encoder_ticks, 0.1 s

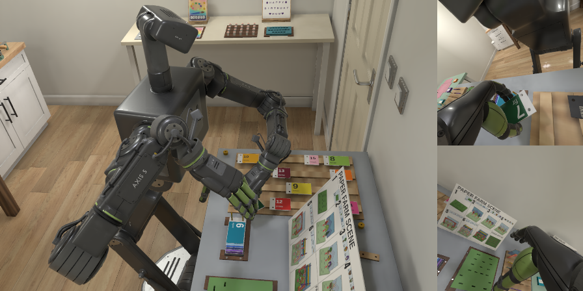R joints 120 86 -70 137 100 -100 51, 302 -308 420, 0 0 -100, 100 0 0, 96, tips 15 -12 123, 21 106 124, 4 106 125, -13 107 122, -28 104 102. L joints 51 29 -74 114 88 -78 -57, 264 7 94, 0 0 -100, 69 72 0, 55, tips 15 -11 125, 23 -81 126, 7 -81 125, -10 -41 60, -22 -40 55. Torso joints 473. Base. Camera 506 -874 1069, -27 73 -63, 95 30 -7
3413,3029,1256,3605,3181,915,2631,96,15,-12,123,21,106,124,4,106,125,-13,107,122,-28,104,102,2632,2374,1203,3341,3052,1166,1396,55,15,-11,125,23,-81,126,7,-81,125,-10,-41,60,-22,-40,55,473,0,0,2048

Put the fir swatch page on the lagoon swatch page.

3413,3029,1257,3605,3181,915,2631,96,15,-12,123,21,106,124,4,106,125,-13,107,122,-28,104,102,2660,2266,1171,3265,3080,1109,1312,40,15,-16,124,23,-79,126,7,-77,125,-10,-41,60,-21,-40,55,473,0,0,2048
